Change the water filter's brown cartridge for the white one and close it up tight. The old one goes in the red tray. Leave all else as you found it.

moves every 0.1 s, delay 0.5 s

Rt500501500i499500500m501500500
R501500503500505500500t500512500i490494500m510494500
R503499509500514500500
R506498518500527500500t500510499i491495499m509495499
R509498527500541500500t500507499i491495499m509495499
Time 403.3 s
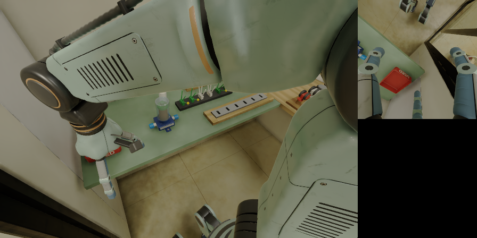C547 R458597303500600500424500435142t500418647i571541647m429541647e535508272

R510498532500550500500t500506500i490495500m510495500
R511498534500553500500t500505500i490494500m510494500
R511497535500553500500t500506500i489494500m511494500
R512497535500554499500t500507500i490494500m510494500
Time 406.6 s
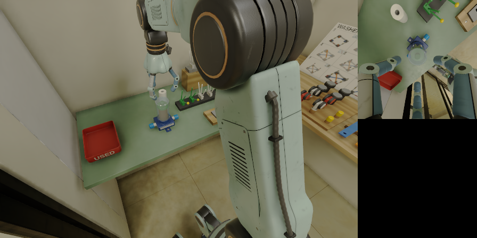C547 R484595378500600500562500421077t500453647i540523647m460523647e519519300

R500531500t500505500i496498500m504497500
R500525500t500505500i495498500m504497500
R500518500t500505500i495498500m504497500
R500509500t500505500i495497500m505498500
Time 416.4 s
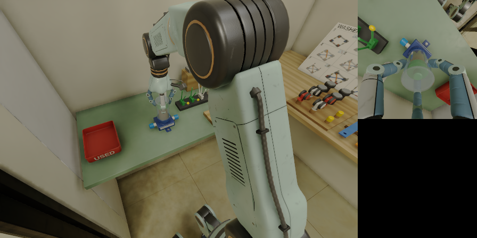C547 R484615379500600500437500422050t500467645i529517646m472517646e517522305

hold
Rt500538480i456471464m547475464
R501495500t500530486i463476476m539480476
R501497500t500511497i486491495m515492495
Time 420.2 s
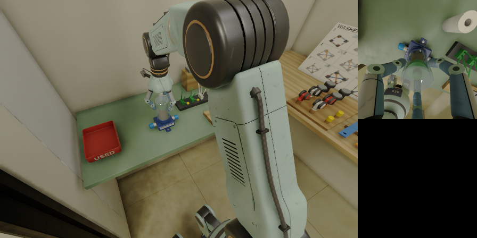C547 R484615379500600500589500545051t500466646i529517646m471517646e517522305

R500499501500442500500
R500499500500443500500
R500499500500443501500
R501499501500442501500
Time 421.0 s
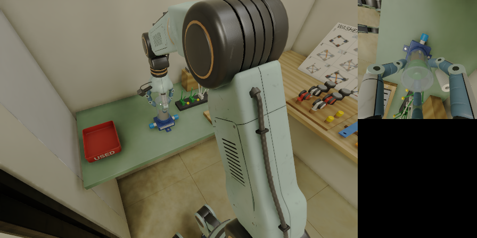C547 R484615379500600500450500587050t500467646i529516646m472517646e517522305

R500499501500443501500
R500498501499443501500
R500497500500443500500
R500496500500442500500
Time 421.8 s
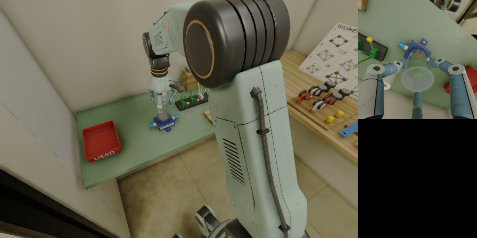C547 R484615379500600500422500437050t500467645i528517646m471517646e517522305

R500495500500488500500
Rt500539479m546473464
R500495500500500500500
hold
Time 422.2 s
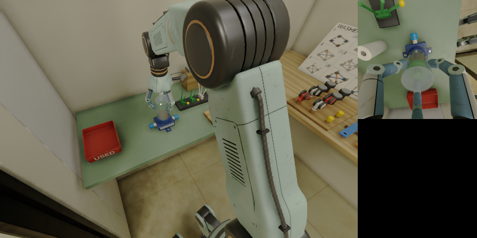C547 R485615379500600500497500400050t500467645i528517646m471516646e518522304

Rt500531486i463478477m538477476
R500497500500501500500t500511497i486492495m515491495
R500499500500503500500t500499500i501500500m499500500
R500500500500505500500t500497500i502501500m497501500
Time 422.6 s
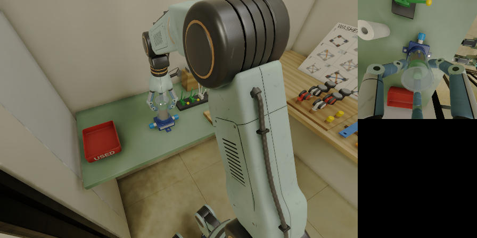C547 R485615379500600500517500401050t500467645i528517646m471517646e518522304

R501500500500510500500t500495500i503502500m496501500
R501500500500529499500t500493500i505503500m494502500
R500501499500548499500t500495501m495502500
R499501499500558500500m497502500
R500500500500560500500m499501500
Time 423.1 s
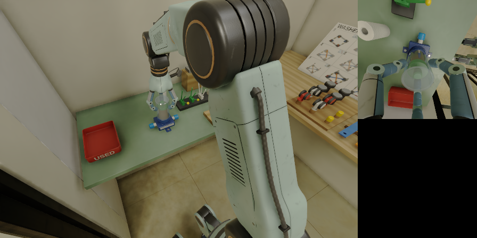C547 R484615379500600500514500401054t500466646i531518646m470518647e517522305

R501500500499559500500
R500501500499559500500
R500501500500559499500
R500500500500558499500
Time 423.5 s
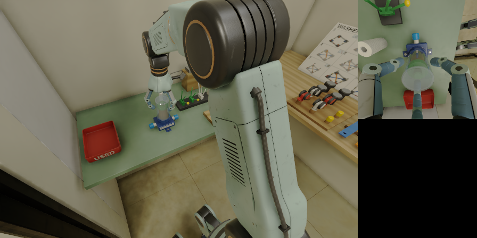C547 R484615379500600500463500407066t500459646i535521646m464520647e517522304

R500500500500559500500
R500500500500559500500
R500500500500560500500
R500500500500559500500
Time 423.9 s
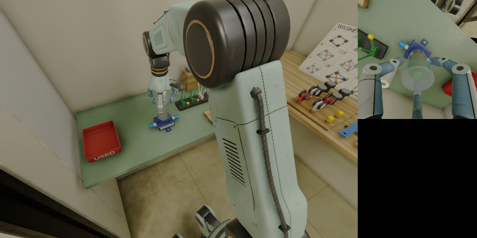C547 R484615379500600500404500471067t500459647i536521646m464521647e517522305

R500500500500559500500
R500500500500559499500
R500500500500559499500
R500500500500560500500
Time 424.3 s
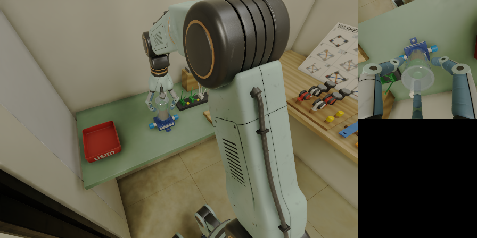C547 R484615379500600500417500556067t500459647i536521646m464521647e517522305

R500500500500559500500
R500500500500559500500t500505500i496497500m504498500
R500500500500559500500
R500499500500555500500t500505500m504498500
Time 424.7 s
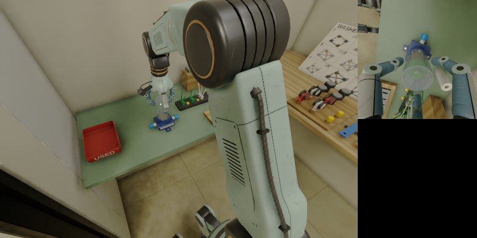C547 R484615379500600500492500600067t500459647i536521646m464521647e517522305

R500499500500534500500t500505500i496498500m504497500
R500500500500512500500t500501500i496498500m504497500
Ri496498500m505497500
R500500500500498500500t500508498i492495498m509495498
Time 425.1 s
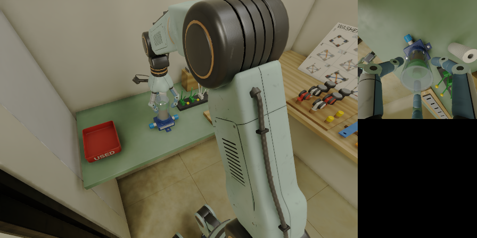C547 R484615379500600500572500569063t500461647i534520646m465520647e517522305

R500500500500488500500t500526490i473484487m528484486
R500500500500476500500t500539480i458476471m543476470
R500500500500461500500t500542476i454473464m546473463
R500499500500449500500t500541477i455473465m546473464
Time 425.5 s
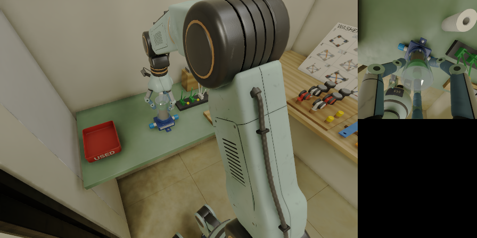C547 R484615379500600500594500534055t500464647i531518646m469518647e517522305

R501499500500444501500
R501499501500443501500
R501499501500442500500
R500499500500442500500
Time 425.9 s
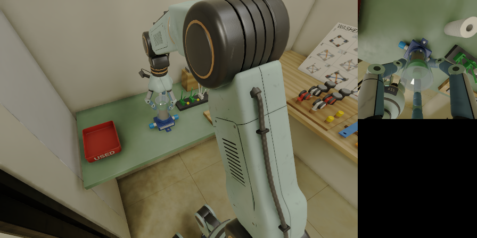C547 R484615379500600500582500557050t500467646i528517646m471517646e517522305

R500499500500442501500
R500499501500443501500
R500499501500443500500
R500499501500443500500
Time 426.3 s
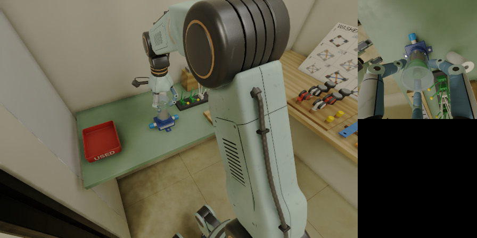C547 R485615379500600500513500599050t500467646i528517645m472517646e517522305

R500499500500443501500
R500499500500442501500t500540478i456472465m545473465
R500499501500442500500
R500499500500443500500
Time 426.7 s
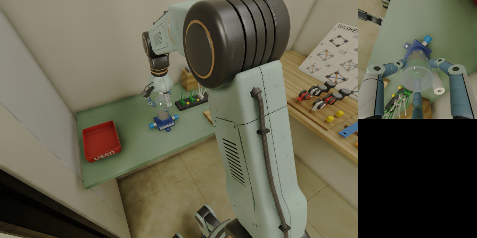C547 R484615379500600500433500574050t500467646i528518646m472517646e517522305

R500498500500443500500
R500497500499443500500
R500497500499443500500
R501496500500443501500
